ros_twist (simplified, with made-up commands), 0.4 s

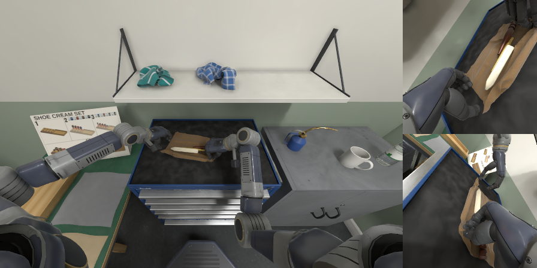R 503 -48 983, 16 7 -98, 24 97 10, 0, tips 15 38 125, 22 50 125, 4 49 127, -13 47 122, -27 49 109. L 573 196 1007, 17 0 -99, -80 58 -14, 46, tips 15 -16 125, 21 -78 125, 4 -78 125, -13 -77 122, -27 -80 109. Base. Head 0 46. Camera 115 2 1549, 70 0 -72, 0 -100 0

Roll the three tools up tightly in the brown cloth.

right_twist: {linear: {x: 0.000, y: 0.000, z: 0.000}, angular: {x: 0.00, y: 0.00, z: 0.00}}
right_gripper: {position: 0.000}
right_thumb: {thumb_x: 0.000, thumb_y: 0.000, thumb_z: 0.000}
right_index: {index_x: 0.000, index_y: 0.000, index_z: 0.000}
right_middle: {middle_x: 0.000, middle_y: 0.000, middle_z: 0.000}
right_ring: {ring_x: 0.000, ring_y: 0.000, ring_z: 0.000}
right_little: {little_x: 0.000, little_y: 0.000, little_z: 0.000}
left_twist: {linear: {x: 0.002, y: 0.012, z: 0.001}, angular: {x: 0.10, y: -0.08, z: -0.64}}
left_gripper: {position: 0.046}
left_thumb: {thumb_x: 0.000, thumb_y: 0.000, thumb_z: 0.000}
left_index: {index_x: 0.000, index_y: 0.000, index_z: 0.000}
left_middle: {middle_x: 0.000, middle_y: 0.000, middle_z: 0.000}
left_ring: {ring_x: 0.000, ring_y: 0.000, ring_z: 0.000}
left_little: {little_x: 0.000, little_y: 0.000, little_z: 0.000}
cmd_vel: {linear: {x: 0.000, y: 0.000}, angular: {z: 0.000}}
head: {pan: 0.00, tilt: 0.00}
